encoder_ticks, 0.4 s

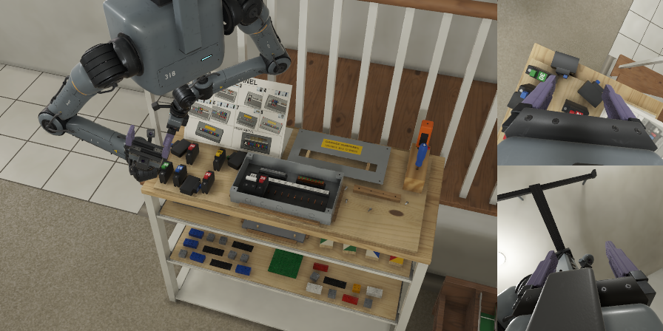R joints -43 23 -21 131 44 72 142, 240 -245 564, 38 0 92, 73 62 -30, 94. L joints -3 34 -110 117 10 -65 142, -148 9 145, -25 -29 -92, -73 68 -1, 88. Torso joints 697. Base. Camera 1315 -718 1625, -55 42 -72, 63 78 -3
1557,2307,1812,3536,2547,2871,3669,94,2009,2430,795,3374,2161,1312,3664,88,697,0,0,2048

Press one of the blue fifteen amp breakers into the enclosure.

1557,2307,1812,3536,2547,2871,3669,94,2073,2294,835,3321,2132,1078,3574,58,697,0,0,2048
